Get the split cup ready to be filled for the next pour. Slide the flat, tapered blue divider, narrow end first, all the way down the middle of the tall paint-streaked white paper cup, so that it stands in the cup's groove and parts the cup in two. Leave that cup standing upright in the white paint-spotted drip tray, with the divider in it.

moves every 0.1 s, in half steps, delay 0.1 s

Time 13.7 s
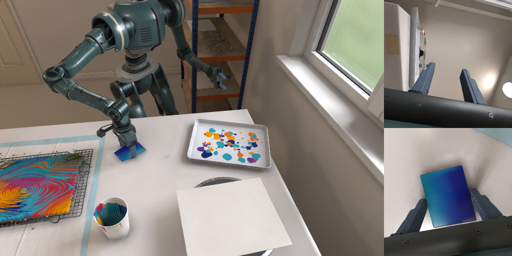C541 R434694431500600499433500575080e368629466 L544672530520476405484403521038e490683644

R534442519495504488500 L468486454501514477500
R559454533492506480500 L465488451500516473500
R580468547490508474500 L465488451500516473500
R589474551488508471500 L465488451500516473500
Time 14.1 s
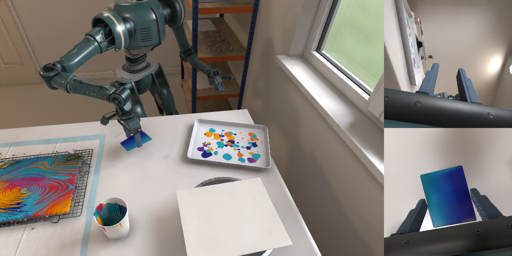C541 R446684438513599493438514577080e367627465 L537670520504474403469408523034e495683637

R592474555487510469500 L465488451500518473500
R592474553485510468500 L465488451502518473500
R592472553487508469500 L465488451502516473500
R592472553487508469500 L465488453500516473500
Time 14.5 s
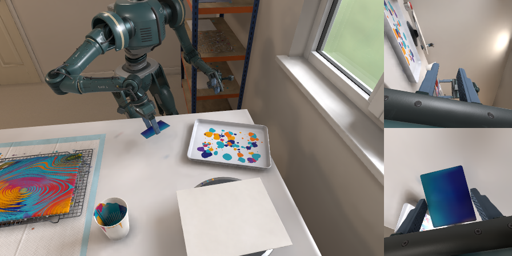C541 R466678449535592482449535578078e372635466 L530667509487476404454416527034e502682629

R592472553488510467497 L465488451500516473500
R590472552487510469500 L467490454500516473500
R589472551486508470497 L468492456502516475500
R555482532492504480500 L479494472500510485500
